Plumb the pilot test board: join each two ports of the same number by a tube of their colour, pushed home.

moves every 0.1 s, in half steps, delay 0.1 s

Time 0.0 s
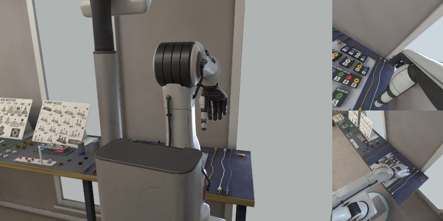C515 R546589521500600500539499592136t521485675i530648677m506649678r482650673l460647646e505513391

hold
Ri499500500m500498500
Ri497500500m500473498r500485502l500497502
Ri494500500m501437479r501441491l502469509
Ri493500499m502423446r502416458l509424494
Rm503445439r503430425l510414454
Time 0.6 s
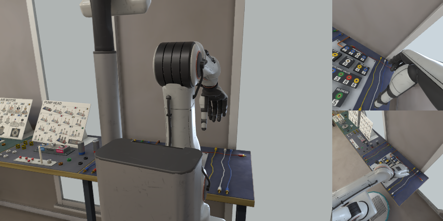C515 R546589521500600500539500592118t521485675i525648677m506600666r483607670l462626654e505513391

Rm502478457r502469440l506446436
Rr501494470l501486452
R500500500m500499491r501500495l500501478
Ri500501500m500500494r501500493l501502491
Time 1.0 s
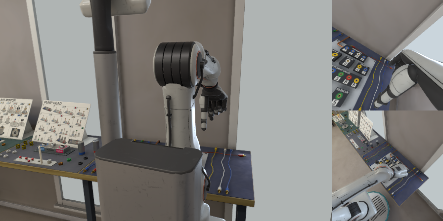C515 R546589521501600500539499592097t521484675i522643678m509562611r485556600l469555591e505513391

R504498501t500506501i500496500l501501495
R512498504t500511501i500490500
R514500504t500513501i500488500
Rt500513500i500489499
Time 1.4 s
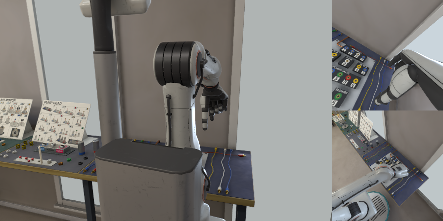C515 R548589521500600500539500592084t522493676i522635678m509562606r486557594l470556584e505513392

Rt500512500i500488500
Rt499512500i499488500
Rt499513500i499487499
Rt500512500i500488494
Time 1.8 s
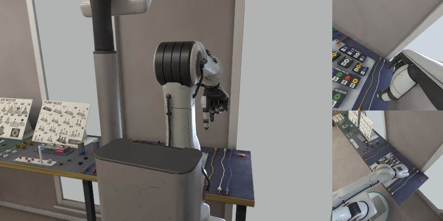C515 R548589521500600500539500592061t521508677i521620678m509562606r486557594l470556584e505513392

Rt501510499i501488486
Rt501509494i502488480
R501496497t500510486i502490485
Rt501509484i502490493
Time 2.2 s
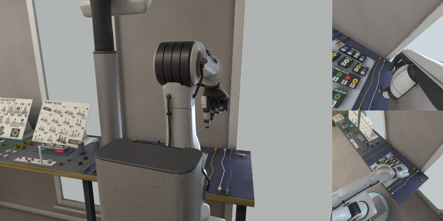C515 R548589521500600500539500592038t522523673i523602660m509562606r486557594l470556584e505513392

Rt500503491i501490499
R500500500t501506491i500495500
Rt501510494i500495500
Rt502511495
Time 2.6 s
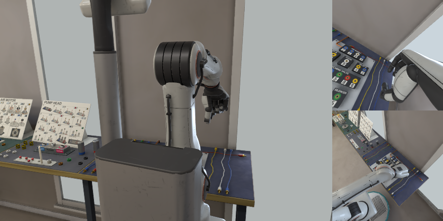C515 R548589521500600500539500592024t523532658i524593657m509562606r486557594l470556584e505513392

Rt501508498 B501503501
B503513504
B506527509
B509541514
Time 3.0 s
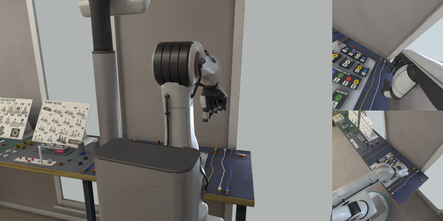C515 R545589523500600501538499593013t524542654i525590657m509562606r486557594l470556584e503513394

B511551517
Rt500501501 B512556519
B512556519
Rt500502500 B512551518
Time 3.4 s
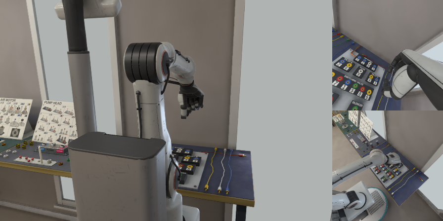C515 R519589539500600500533500594012t524542655i525590657m509562606r486557594l470556584e486513405

Rt501502498i501495498m500500499r500501498l500500499 B510544515
Rt500501500i500499500m501500500r499500500l501500500 B507531511
Rm500500501 B503517506
Rt500499501m500500501r500500501l500500501
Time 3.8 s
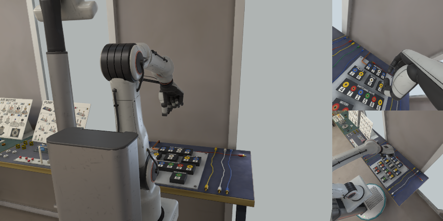C515 R498589549501600500529500596010t524544654i525588656m509562605r486557594l470556584e469513416

Ri500501500
hold
hold
hold
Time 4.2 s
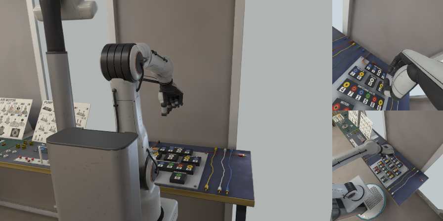C515 R498589549500600500529500596011t524544655i525590657m509562606r486557594l470556585e468513416

hold
hold
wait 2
R500498502
R497498505502498501500
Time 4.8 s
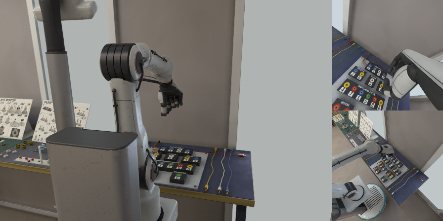C515 R498589549500600500529500596011t524544655i525590657m509562606r486557594l470556585e468513416

R496498509505498503500
R496498511505498505500
R497496515505498505500
R496494517508498506500
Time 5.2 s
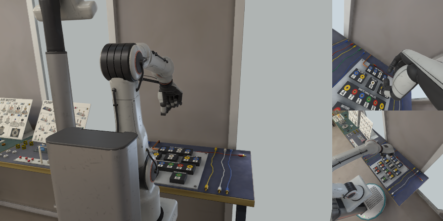C515 R497588552498600503528497596011t524544655i525590657m509562606r486557594l470556585e468513417

R495492522510498508500
R495492524510498508500
R496490528512498507500
R499488531514500507500
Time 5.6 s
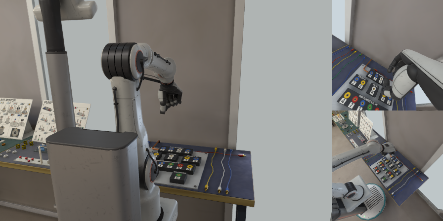C515 R496587557493599510526493596011t524544655i525590657m509562606r486557594l470556585e468513419

R501486533514500509500
R504484534516500508500
R509480537518502508500
R513478538518504508500
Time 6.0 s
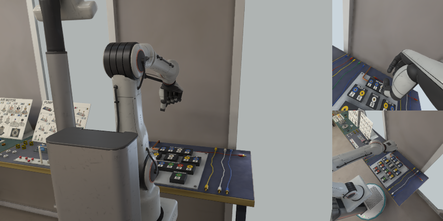C515 R496584565487597520527484595011t524544655i525590657m509562606r486557594l470556585e469512422

R519478539520506508500
R524478540520508508500
R530476538520510506500
R537476536522512505500
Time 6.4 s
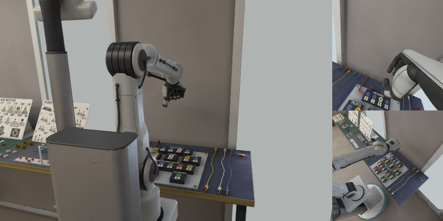C515 R500579575483593534532473591011t524544655i525590657m509562606r486557594l470556585e470512426

R545474535522514505500
R553476533519518504500
R561478531519520502500
R565482524517520502500
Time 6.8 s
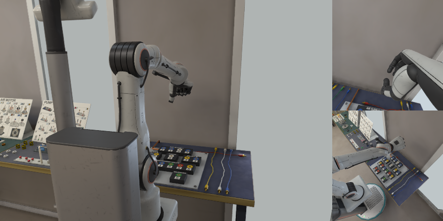C515 R510573584485586548543462582011t524544655i525590657m509562606r486557594l470556585e471512430

R572484520515524503500
R577488515515526503500
R580494508513528503500
R584500501509530502500
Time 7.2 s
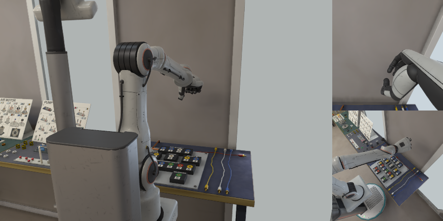C515 R527571588492580559557455569011t524544655i525590657m509562606r486557594l470556585e473512435

R583502495507530503500
R582510489503530503500
R582516483501530504500
R579522479499530504500
